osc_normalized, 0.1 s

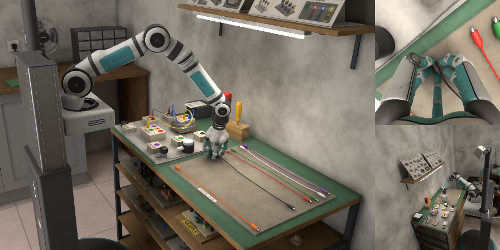R 600 -204 25, 0 18 -98, 3 -98 -18, 25, tips 0 -21 146, 19 -6 147, 12 16 147, -12 17 146, -19 -6 146. Base. Camera -353 -1459 817, 50 78 -38, 85 -53 2

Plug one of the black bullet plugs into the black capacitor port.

[0.001, 0.008, 0.000, 0.000, 0.000, 0.000, 0.74, 0.000, 0.000, 0.000, -0.015, 0.006, -0.002, -0.007, -0.008, 0.001, 0.006, -0.004, 0.000, 0.012, 0.002, 0.001, 0.000, 0.000, 0.000]
